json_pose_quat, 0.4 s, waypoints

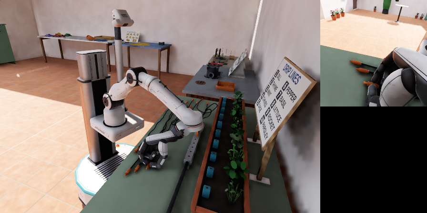R 633 -215 799, 9 -46 -88, -96 -29 5, 0, tips 26 52 154, 26 80 157, 8 62 105, -14 57 93, -30 56 84. Base. Camera 1108 -687 1420, -60 68 -43, 74 67 3
{"arm": {"position": [0.633, -0.215, 0.799], "rotation": [0.165, 0.782, -0.573, 0.179], "gripper": 0.000, "thumb": [0.026, 0.052, 0.154], "index": [0.026, 0.080, 0.157], "middle": [0.008, 0.062, 0.105], "ring": [-0.014, 0.057, 0.093], "little": [-0.030, 0.056, 0.084]}, "base": [0.000, 0.000, 0.000]}

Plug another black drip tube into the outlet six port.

{"arm": {"position": [0.632, -0.215, 0.797], "rotation": [0.167, 0.783, -0.573, 0.176], "thumb": [0.026, 0.061, 0.150], "index": [0.028, 0.070, 0.152], "middle": [0.009, 0.062, 0.099], "ring": [-0.014, 0.057, 0.089], "little": [-0.029, 0.056, 0.080]}}
